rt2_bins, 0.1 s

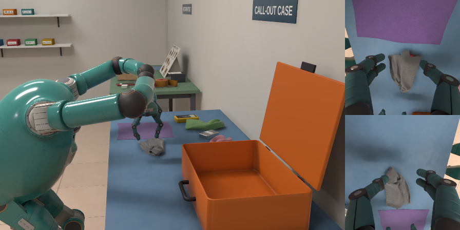R 454 -71 904, 0 0 -100, -100 0 0, 60, tips 0 -39 146, 12 38 147, -12 38 147. L 474 147 902, 0 -1 -100, 100 1 0, 74, tips 0 46 145, 12 -45 147, -12 -45 147. Base. Camera 346 -1591 1419, 13 95 -27, 99 -14 -1

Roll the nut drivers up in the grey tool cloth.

0 128 129 128 128 128 128 134 128 128 128 128 128 128 128 128 128 128 129 128 128 128 128 103 128 128 128 128 128 128 128 128 128 128 128 128
